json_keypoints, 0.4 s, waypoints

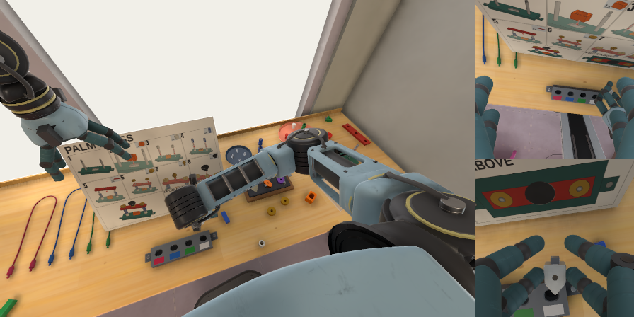R 369 -18 84, 33 -9 -94, -26 -96 -1, 18, tips 19 -17 131, 19 17 131, -19 19 132, -19 -18 132. L 477 156 317, 0 0 -100, 0 -100 0, 112, tips 19 66 131, 19 -66 131, -19 -66 131, -19 66 131. Base. Head -25 52. Camera 122 -30 633, 56 -26 -79, -42 -91 0
{"right": {"points": [329.2, -8.0, 196.4, 374.0, 0.0, 83.8, 364.0, -36.4, 83.6], "thumb": [18.6, -17.1, 130.7], "index": [18.6, 16.9, 131.0], "middle": [-18.6, 18.7, 131.5], "ring": [-18.6, -18.3, 131.5]}, "left": {"points": [477.7, 156.5, 437.4, 477.5, 90.6, 317.5, 477.5, 222.3, 317.4], "thumb": [18.6, 66.1, 131.0], "index": [18.6, -66.1, 131.1], "middle": [-18.6, -66.1, 131.1], "ring": [-18.6, 66.1, 131.0]}, "base": [0.0, 0.0, 0.000], "head": [-0.436, 0.908]}

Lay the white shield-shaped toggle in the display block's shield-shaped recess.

{"right": {"points": [340.1, -119.1, 219.1, 382.2, -136.0, 106.4, 354.6, -162.2, 106.4], "thumb": [18.6, -16.9, 130.9], "index": [18.6, 17.3, 131.1], "middle": [-18.6, 14.7, 130.5], "ring": [-18.6, -14.6, 130.7]}, "left": {"points": [477.6, 155.0, 437.7, 477.5, 89.3, 317.6, 477.4, 221.0, 317.8]}, "base": [-0.2, -0.2, 0.000]}
